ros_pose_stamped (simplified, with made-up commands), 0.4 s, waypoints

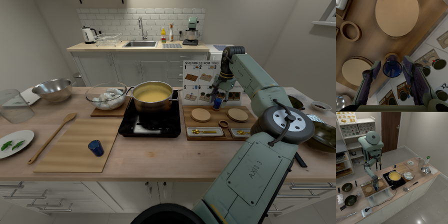R 799 -278 61, 0 0 -100, 81 59 0, 56. Base. Head 0 40. Camera 241 0 458, 77 0 -64, 0 -100 0
pose: {position: {x: 0.7986, y: -0.2784, z: 0.0611}, orientation: {x: 0.454, y: 0.891, z: 0.001, w: 0.000}}
gripper: {position: 0.0557}
base: {forward: 0.0000, left: 0.0000, turn_left: 0.000}
head: {pan: -0.001, tilt: 0.700}

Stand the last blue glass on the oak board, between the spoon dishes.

pose: {position: {x: 0.7940, y: -0.2727, z: 0.1002}, orientation: {x: 0.454, y: 0.891, z: 0.001, w: 0.001}}
base: {forward: -0.0002, left: 0.0000, turn_left: 0.000}
